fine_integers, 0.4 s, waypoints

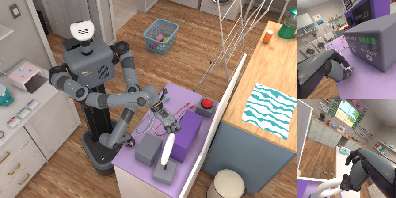R 738 129 1331, 22 11 -97, 97 6 23, 16, tips 17 24 108, 26 69 109, 6 44 75, -13 40 67. L 470 24 868, 21 23 -95, 21 -96 -19, 0, tips 22 -44 122, 25 -66 127, 6 -44 75, -13 -41 67. Base. Camera 1238 -350 2421, -52 35 -78, 55 83 1
73788,12938,133133,20636,22227,3495,1567,1741,2410,10770,2594,6857,10902,560,4397,7513,-1312,4046,6702,47043,2378,86810,-28955,-2739,-3506,0,2236,-4421,12207,2518,-6596,12669,560,-4390,7538,-1314,-4072,6722,0,0,0

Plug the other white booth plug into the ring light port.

73792,12952,133133,20635,22227,3496,1595,1720,2459,10776,2586,6871,10908,560,4397,7541,-1313,4047,6740,47003,3485,86690,-28240,-5993,-3083,0,2446,-5359,11848,2434,-5278,12304,560,-4388,7527,-1303,-4082,6723,1,0,2
